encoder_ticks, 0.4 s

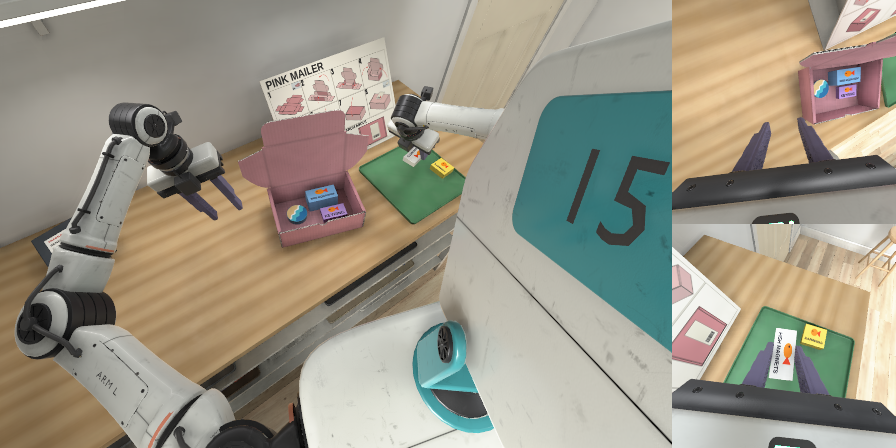R joints 106 22 -123 66 -99 77 -77, 657 -306 84, 30 -46 -84, -85 -53 -1, 39. L joints 85 45 -64 79 95 -103 37, 531 253 161, 0 -26 -97, 3 -97 26, 50. Torso joints 290. Base. Camera 65 147 744, 52 -18 -84, -28 -96 3
3251,2298,645,2800,927,2922,1172,39,3020,2564,1318,2950,3128,877,2469,50,290,0,0,2048

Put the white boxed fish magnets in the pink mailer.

3303,2354,656,2962,891,2871,1098,1,3020,2564,1317,2950,3128,877,2470,50,290,0,0,2048
